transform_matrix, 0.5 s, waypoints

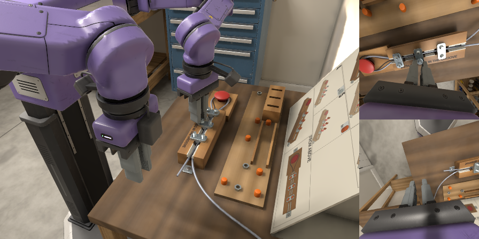R 417 -277 142, -1 0 -100, 1 100 0, 18. L 415 -2 61, 0 0 -100, -36 -93 0, 12. Base. Camera 623 -520 472, -36 71 -60, 91 42 -5
right matrix: -1.000 0.013 -0.005 0.417 0.013 1.000 0.000 -0.277 0.005 0.000 -1.000 0.142; gripper: 0.018
left matrix: 0.932 -0.362 0.000 0.415 -0.362 -0.932 0.000 -0.002 0.000 0.000 -1.000 0.061; gripper: 0.012
base: 0.000 0.000 0.000

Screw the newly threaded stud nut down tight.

right matrix: -1.000 0.013 -0.005 0.418 0.013 1.000 -0.001 -0.277 0.005 -0.001 -1.000 0.143
left matrix: 0.688 -0.726 0.001 0.418 -0.726 -0.688 0.001 0.001 0.000 -0.002 -1.000 0.060; gripper: 0.027
base: 0.000 0.000 -0.001
